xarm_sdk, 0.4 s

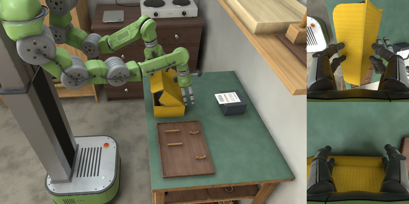R 661 22 70, 23 7 -97, 1 -100 -7, 126, tips 18 -73 147, 18 73 147, -18 73 146, -18 -73 146. L 514 97 181, 25 0 -97, 97 -1 25, 64, tips 19 40 146, 18 -40 147, -18 -40 146, -18 40 146. Base. Camera 422 -909 894, 4 73 -68, 100 -6 0
right.set_servo_cartesian([660.8, 21.8, 70.2, -175.9, -13.4, -0.5])
right.set_gripper_position(850)
right.move_thumb(18.0, -72.8, 146.9)
right.move_index(18.4, 73.3, 146.8)
right.move_middle(-18.4, 73.3, 146.4)
right.move_ring(-18.4, -73.1, 146.5)
left.set_servo_cartesian([513.7, 96.8, 180.9, 165.7, 0.0, 89.1])
left.set_gripper_position(432)
left.move_thumb(18.8, 40.2, 146.5)
left.move_index(18.4, -40.0, 146.6)
left.move_middle(-18.4, -39.6, 146.5)
left.move_ring(-18.4, 39.7, 146.3)
base.move(0.0, 0.0, 0.0)

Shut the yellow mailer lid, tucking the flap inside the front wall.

right.set_servo_cartesian([660.4, 21.8, 69.6, -175.9, -13.3, -0.5])
right.move_index(18.4, 72.7, 147.0)
right.move_middle(-18.4, 72.5, 146.4)
right.move_ring(-18.4, -73.4, 146.6)
left.set_servo_cartesian([507.0, 97.1, 149.8, 165.6, 0.0, 89.1])
left.set_gripper_position(436)
left.move_thumb(18.8, 40.7, 146.5)
left.move_index(18.4, -39.9, 146.7)
left.move_middle(-18.4, -39.7, 146.6)
left.move_ring(-18.4, 40.5, 146.3)
